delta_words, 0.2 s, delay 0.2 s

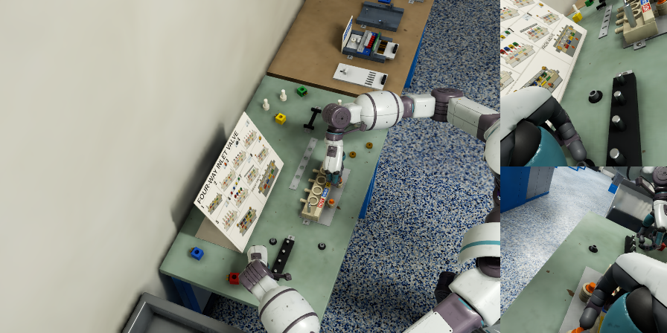R 211 1721 1141, 14 99 -7, -39 -1 -92, 0, tips 24 43 134, 28 68 135, 9 55 83. L -85 1765 799, -1 100 2, 12 2 -99, 2, tips 24 -41 133, 27 -70 136, 9 -56 78. Base. Camera 1772, -6 82 58, 100 7 0

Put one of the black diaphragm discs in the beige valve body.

R down 3 tipaway 0 open 1t500503499i500497499m500500500 L down 2 close 2t501493497i501506497m500500500 B500500500
